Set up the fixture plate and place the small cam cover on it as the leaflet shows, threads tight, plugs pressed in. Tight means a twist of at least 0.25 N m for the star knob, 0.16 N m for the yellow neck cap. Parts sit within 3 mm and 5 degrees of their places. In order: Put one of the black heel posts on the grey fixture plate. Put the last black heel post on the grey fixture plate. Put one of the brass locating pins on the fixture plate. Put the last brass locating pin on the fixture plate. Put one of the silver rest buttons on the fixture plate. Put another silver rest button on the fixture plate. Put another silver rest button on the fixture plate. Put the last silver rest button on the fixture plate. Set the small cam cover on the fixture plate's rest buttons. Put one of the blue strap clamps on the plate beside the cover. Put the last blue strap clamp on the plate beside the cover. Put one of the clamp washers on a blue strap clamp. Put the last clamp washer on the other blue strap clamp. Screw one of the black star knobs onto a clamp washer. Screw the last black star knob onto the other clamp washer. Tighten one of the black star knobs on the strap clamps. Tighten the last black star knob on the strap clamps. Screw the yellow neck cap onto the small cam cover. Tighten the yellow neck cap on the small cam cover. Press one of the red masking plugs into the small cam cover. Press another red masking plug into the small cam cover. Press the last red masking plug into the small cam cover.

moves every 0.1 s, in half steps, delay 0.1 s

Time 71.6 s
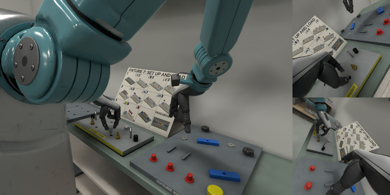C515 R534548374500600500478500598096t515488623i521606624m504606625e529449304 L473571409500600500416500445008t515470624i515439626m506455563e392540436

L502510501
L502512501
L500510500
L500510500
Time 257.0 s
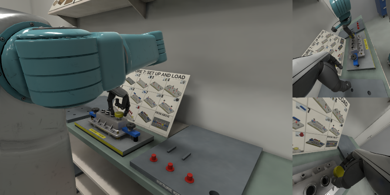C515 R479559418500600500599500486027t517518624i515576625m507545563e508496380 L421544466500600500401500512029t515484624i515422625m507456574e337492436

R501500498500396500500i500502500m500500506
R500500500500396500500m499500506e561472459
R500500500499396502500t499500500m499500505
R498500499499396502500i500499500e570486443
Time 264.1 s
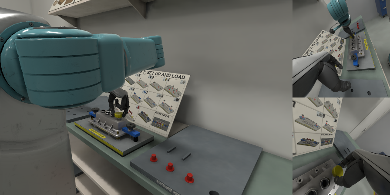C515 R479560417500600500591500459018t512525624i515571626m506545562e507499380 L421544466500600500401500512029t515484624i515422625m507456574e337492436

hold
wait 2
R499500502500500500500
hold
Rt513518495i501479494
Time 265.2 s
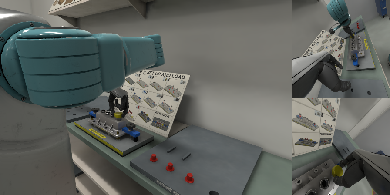C515 R479560417500600499591500459018t514525624i514570625m506545562e507498380 L421544466500600500401500512029t515484624i515422625m507456574e337492436

R500500500500500500500
hold
hold
hold
R500500507500504500500t509515496i502484496
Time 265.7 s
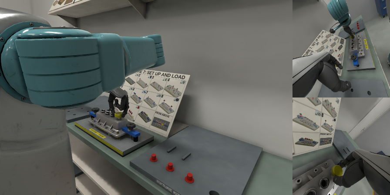C515 R479560416500600499592500460018t515525624i514570625m506545562e507498380 L421544466500600500401500512029t515484624i515422625m507456574e337492436

R498502511t504506499i501494499
R498502511502504501500t500499500i500501500
Rt501498500
Rt501498500i501500500
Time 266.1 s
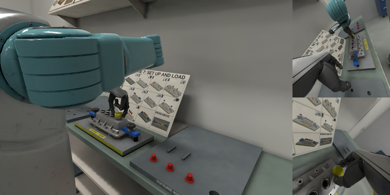C515 R479560417500600500591500458020t513524624i514574626m506545562e506498381 L421544466500600500401500512029t515484624i515422625m507456574e337492435

Rt501497500i501500500
Rt501494500i501503500m500500501
Rt501493500i501505499m500499505
R500500500m500499506
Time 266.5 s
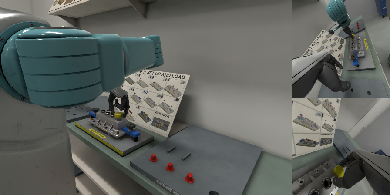C515 R479560418500600500591500458028t515518624i515577625m506544564e506499381 L421544466500600500401500512029t515484624i515422625m507456574e337492436

Ri500501500m500500506
Rm500500506
R500500500500498500500m500500505
R500498500500496500500i500499500
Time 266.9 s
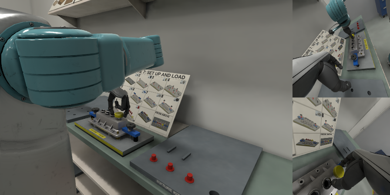C515 R479560418500600500591500458030t515516624i515578625m506544571e506499381 L421544466500600500401500512029t515484624i515422625m507456574e337492436

R500488500m500500502
R502478501500496500500
R513476505500482500500e511472493
R527478506500464500500e520454486
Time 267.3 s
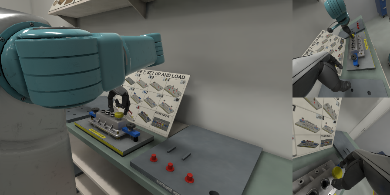C515 R479557418500600500592500462030t515516624i515578625m506544574e507497380 L421544466500600500401500512029t515484624i515422625m507456574e337492436

R539482497501448498500e536432470
R546484485500440500500e549432459
R547490474500438500500e564452449
R546496469500436500500e572470442
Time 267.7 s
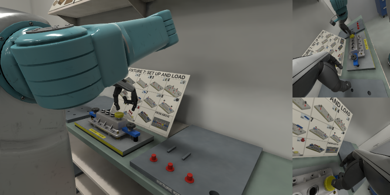C515 R489553416500600500600500506030t515516624i515578625m506544574e518483372 L421544466500600500401500512029t515484624i515422625m507456574e337492436

R543500465500436500500e573482438
R540500463500438500500e572486431
R539504460500438500500e577502422
R537508459497438501500e578510413
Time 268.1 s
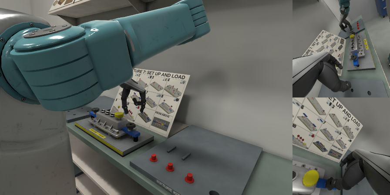C515 R497553409500600501588500547030t515516624i515578625m506544574e529480361 L421544466500600500401500512029t515484624i515422625m507456574e337492436

R536508458497438501500
R534510457500438500500
R534512457502436501500
R532514456500436500500
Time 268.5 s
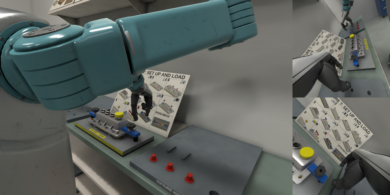C515 R505555400500600500558500582030t515516624i515578625m506544574e545483341 L421544466500600500401500512029t515484624i515422625m507456574e337492435

R529514457500438500500e535526379
R528516456500438500500
R524520454499436502500e514546383
R522522453499436502500e505554395
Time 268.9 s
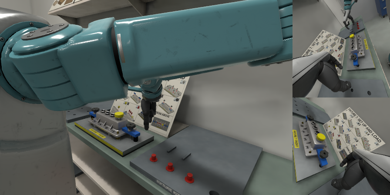C515 R511559390500600500514500599030t515516624i515578625m506544574e553489314 L421544466500600500401501512029t515484624i515422625m507456574e337492436

R521524455500436500500e497550408
R519528458500436500500e493540432
R514532460500436500500e493526457
R509534461500436500500e495520469
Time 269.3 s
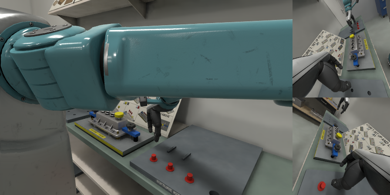C515 R515564380499600500467500595030t515516624i515578625m506544574e553500295 L421544466500600500401500512029t515484624i515422625m507456574e337492435

R502534464501440498500
R496534470501446498500
R493528480498458499500
R494520487498472499500
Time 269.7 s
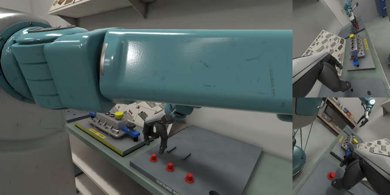C515 R515572373500600500430500571030t515516624i515578625m506544574e552503292 L421544466500600500401500512029t515484624i515422625m507456574e337492435

R496508495500486500500
R499502497
hold
hold
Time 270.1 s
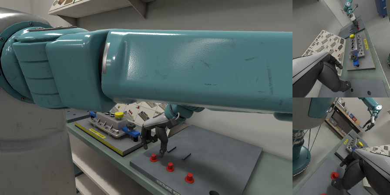C515 R514573372500600500425500567030t515516624i515578625m506544574e552503293 L421544466500600500401500512029t515484624i515422625m507456574e337492436

hold
R503510502
R508520502
R506524501
R502522501
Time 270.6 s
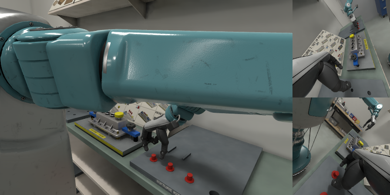C515 R515575372500600500426500567030t515516624i515578625m506544574e553504294 L421544466500600500401500512029t515484624i515422625m507456574e337492436

R500514500
hold
hold
hold
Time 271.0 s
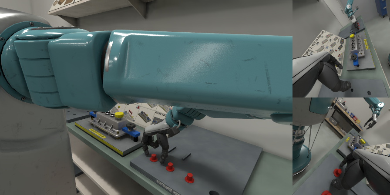C515 R516578372500600500426500567030t515516624i515578625m506544574e553505294 L421544466500600500401500512029t515484624i515422625m507456574e337492436

Rt500505500i500495500
hold
Ri500495500
Rt500504500i500495500
Ri500495500
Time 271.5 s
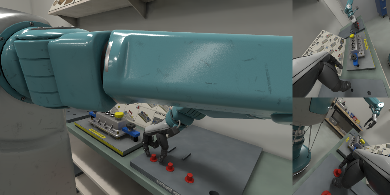C515 R516578372500600500426500567023t515520624i515573625m506544574e553505294 L421544466500600500401500512029t515484624i515422625m507456574e337492436

Rt500503500i500495500
Rt500503500i500495500
Rt500504500i500495500
Rt500504500i500495500
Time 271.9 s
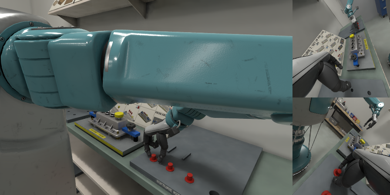C515 R516578372500600500426500567015t515524624i515566625m506544574e553505294 L421544466500600500401500512029t515484624i515422625m507456574e337492436

Rt500504500i500495500
Rt499504500i500495500
Rt500504500i501495500
Rt500504500i501494500
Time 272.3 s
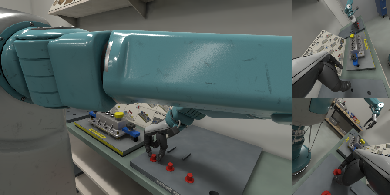C515 R516578373500600500426500567008t515529624i516561626m506544574e553505294 L421544466500600500401500512029t515484624i515422625m507456574e337492435

Rt500504500i500500499
Rt500504500i500500499
Rt500502500
Rt500503499i501492499m500500499
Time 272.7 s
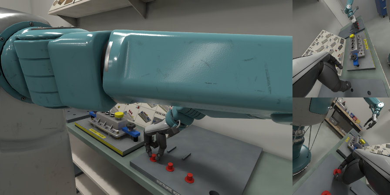C515 R516578372500600500426500567005t515533624i516561625m506544574e553504294 L421544466500600500401500512029t515484624i515422625m507456574e337492436

Rt501507498i502487497m500500497
Rt501511496i502484495
Rm500500497
R501500498t501511496m500500497
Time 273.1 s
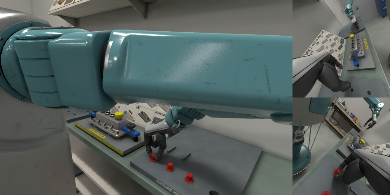C515 R515578373500600500426500567003t515533624i516558626m506544572e553504295 L421544466500600500401500512029t515484624i515422625m507456574e337492436

R501494498m500500497
R501482498m500500497
R498460503500508500500m500500497
R491438511498518499500
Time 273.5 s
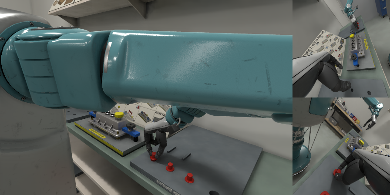C515 R515576373500600500426500567003t515533624i516558626m506544568e553504294 L421544466500600500401500512029t515484624i515422625m507456574e337492436

R478426526498528499500i502487495m500500497
R462424545500536500500
R448428562500540500500t501512497m500500497e509456561 Le501500498
R438438571500540500500e506444589
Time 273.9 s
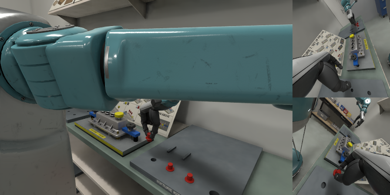C515 R510560380500600500443501582003t515532624i516557625m506544565e553501295 L421544466500600500401500512029t515484624i515422625m507456574e337492435

R434450575499540502500
R432460578501542503500
R431468583502542501500
R429476584502542501500
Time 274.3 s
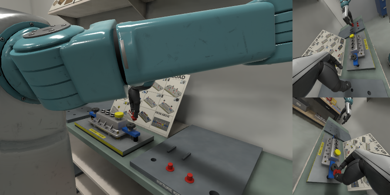C515 R494549399500600499473501596003t515532624i516557625m506544563e551487325 L421544466500600500401500512029t515484624i515422625m507456574e337492436

R428486585502542501500e446468633
R428496585502542501500e432474629
R432510581502540501500e424490620
R439526573502538501500e426508605
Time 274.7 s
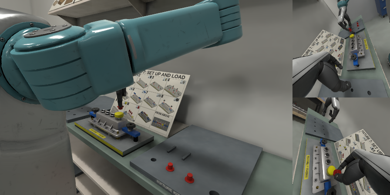C515 R480547415500600500499500600003t515532624i516557625m506544563e541482346 L421544466500600500401500512029t515484624i515422625m507456574e337492436

R455538555500532500500
R476538530500522500500
R492528509500512500500
R499514502
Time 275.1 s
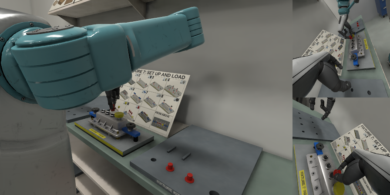C515 R472555425500600499520501598003t515532624i516557625m506544563e528486365 L421544466500600500401500512029t515484624i515422625m507456574e337492436

R502504501502502501500
hold
hold
hold
hold
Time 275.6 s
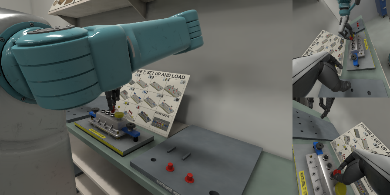C515 R472555425499600500521500598003t515532624i516557625m506544563e528486365 L421544466500600500401500512029t515484624i515422625m507456574e337492436

hold
R500502500
R500508500
R500512500
R500512500t501513496i502489496m500501499
R500510500
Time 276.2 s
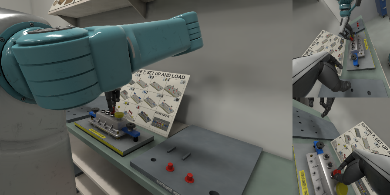C515 R472557425499600500521500598003t515532624i516557625m506545563e528487365 L421544466500600500401500512029t515484624i515422625m507456574e337492436

R500510500
R500512500
R500512500
R500514500
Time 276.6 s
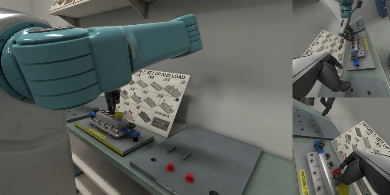C515 R472559425499600500521500598003t515533624i516557625m506545562e528489366 L421544466500600500401500512029t515484624i515422625m507456574e337492435

R501518498
R501520498
R501522498
R501520498
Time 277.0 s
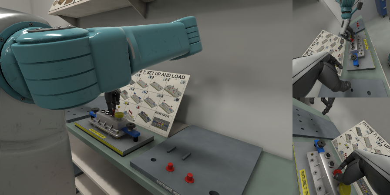C515 R472561425499600501521499598003t515533624i516557625m506545562e528490366 L421544466500600500401500512029t515484624i515422625m507456574e337492436

R501516498
hold
hold
R501502503500500500500
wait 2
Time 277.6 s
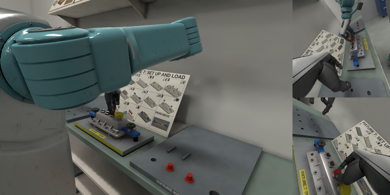C515 R472560425499600501521499598004t515533624i516557625m506545562e528490366 L421544466500600500401500512029t515484624i515422625m507456574e337492436

hold
R500500500
hold
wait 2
R500510500498498499500t501509497i501492497
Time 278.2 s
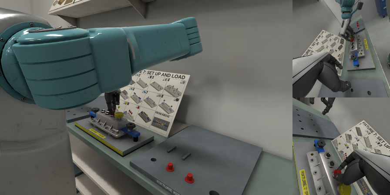C515 R472560425499600501521499598004t515533624i516557625m506545562e528490366 L421544466500600500401500512029t515484624i515422625m507456574e337492436

R500516500498496499500t500503499i500498499
R501516498t500499500i500501500
Rt500499500i500502500
Rt500498500i500503500
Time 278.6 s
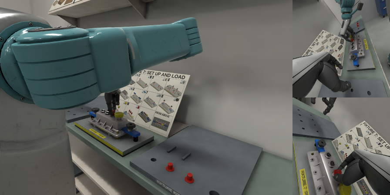C515 R472561425500600501519499598006t515531624i516557624m506545562e528490366 L421544466500600500401500512029t515484624i515422625m507456574e337492435

Rt500498500i500504501
R499502497t500494500i499510501m500500502
R500488496497498501500t500493501i499513502m500500504
R508462491498494499500i498512501m500498508
R518440480500490500500t500500501i499503500m500499504
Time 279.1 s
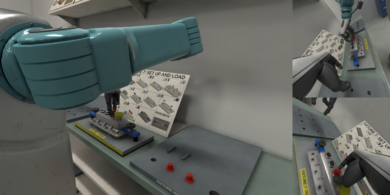C515 R472559425500600500518500598017t515525624i515568626m507545565e529490365 L421544466500600500401500512029t515484624i515422625m507456574e337492436

R533430463500484500500t500502500i500498500m500498505e541456441 Le500502500
R545430450500482500500m500499504e550456421
R551436439499482502500e557468406
R557446433497480501500m500500502e554482397
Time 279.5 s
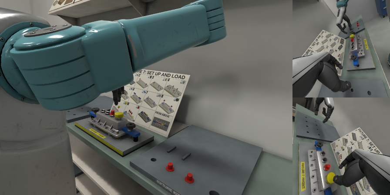C515 R481543414499600500505500600014t515526624i515568626m507543572e540480348 L421544466500600500401500512029t515484624i515422625m507456574e337493436

R561452431498480499500m500501502e552492389
R563460428500482500500e544504384
R564466426500482500500
R566476425497480501500
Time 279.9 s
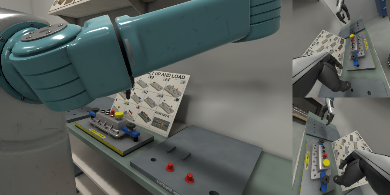C515 R494534399500600501491499600014t515526624i515568626m507543574e550481323 L421544466500600500401500512029t515484624i515422625m507456574e337493436

R567484423497480501500
R568494422498482499500
R568508422498482499500
R567522423498480499500
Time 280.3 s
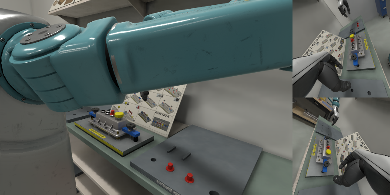C515 R509532382500600501477499597014t515526624i515568626m507543574e552492296 L421544466500600500401501512029t515484624i515422625m507456574e337493436

R564540429497480501500
R559554434497482501500
R548570445498482499500
R539582456498480499500
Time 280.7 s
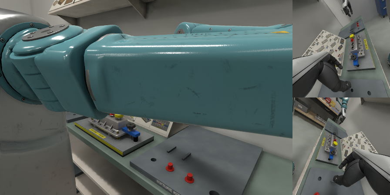C515 R520541369499600500465500594014t515526624i515568626m507543574e548502280 L421544466500600500401500512029t515484624i515422625m507456574e337493436

R531592467498480499500
R523596476500482500500
R514594483501484498500
R508584491501484498500
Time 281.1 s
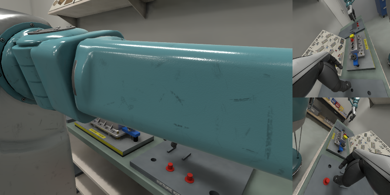C515 R526561362499600500452500588014t515526624i515568626m507543574e544507272 L421544466500600500401500512029t515484624i515422625m507456574e337493436

R502562497498488499500
R501538498498492499500
R500518500
R500506500
